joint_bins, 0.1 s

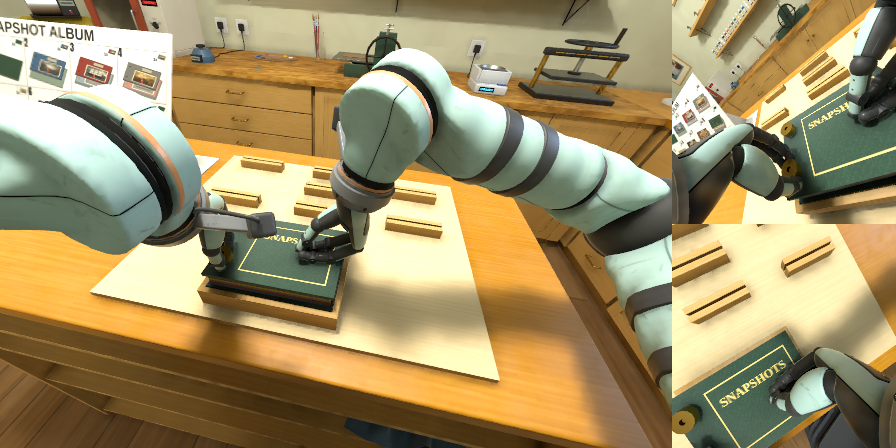R joints 103 55 -54 111 -114 112 -36, 492 -30 78, 12 78 -62, -9 -61 -79, 0, tips 14 34 104, 20 41 105, 5 37 103. L joints 134 62 -89 125 109 -98 127, 498 77 79, 1 0 -100, -100 -6 -1, 18, tips 13 -24 105, 20 -55 106, 6 -54 106. Torso joints 110. Base. Head -10 23. Camera 253 -16 335, 73 -16 -66, -17 -98 6

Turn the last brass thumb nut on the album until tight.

128 128 128 128 128 128 128 0 128 128 128 128 128 128 128 128 128 127 129 129 128 128 129 125 2 129 118 122 127 133 126 128 133 126 128 128 128 128 128 128
